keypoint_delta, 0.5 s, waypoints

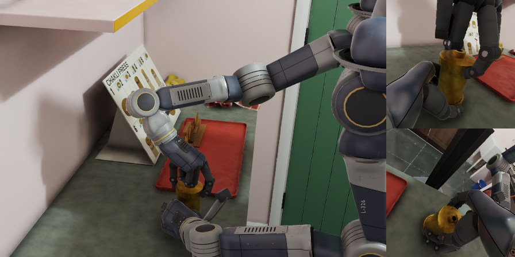R 8 604 921, 0 100 0, 94 0 -35, 58, tips 15 11 125, 24 83 125, 6 84 125, -10 40 61, -21 40 55. L 12 686 921, 27 61 74, 84 23 -49, 58, tips 15 -9 124, 21 -81 125, 4 -85 125, -12 -82 122, -27 -80 109. Base. Camera 1511, 1 44 90, 100 -3 0

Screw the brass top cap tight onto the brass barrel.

R501502501556499532444500465t502523497i499490499m499487499r500501496l500501497 L500500500488497509513504494t498485499i500506500m500507499r500502500l499500500 B500500500
